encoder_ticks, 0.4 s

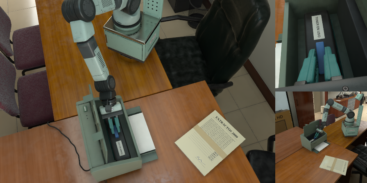R joints 7 56 30 110 -9 -21 145, 552 206 140, 54 49 -68, 71 -71 6, 16. Camera 888 504 1235, -45 -24 -86, -46 89 -1
2129,2680,2395,3300,1947,1813,3701,16

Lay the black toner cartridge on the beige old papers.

2132,2664,2399,3305,1953,1822,3701,0
